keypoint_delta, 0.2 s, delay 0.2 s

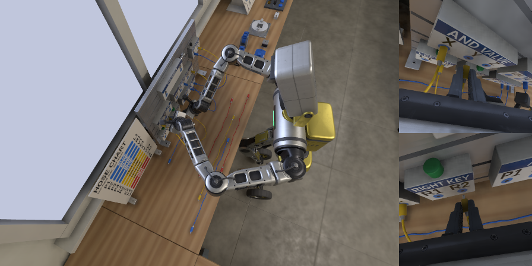R -161 1077 618, -58 77 25, 40 0 92, 12. L -208 953 509, -46 70 54, 36 -42 84, 11. Base. Camera 1155, -5 91 41, 100 6 0

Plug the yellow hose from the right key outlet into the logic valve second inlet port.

R497499501504500510496500490 L497501501495503491503494510 B500500500
